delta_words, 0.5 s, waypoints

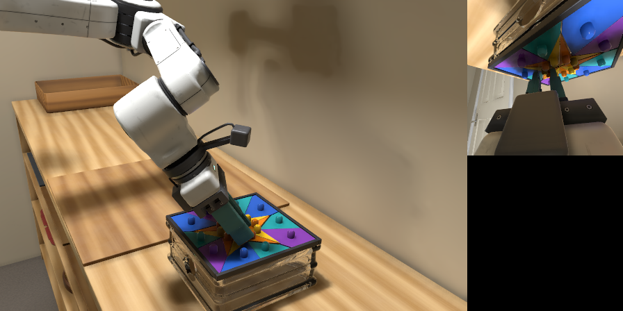R 17 333 539, 57 82 5, -9 0 100, 22. Base. Camera 440, 1 37 93, 100 -2 0

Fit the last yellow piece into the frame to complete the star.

R left 1 up 18 away 3 tipleft 2 open 1 B500500500
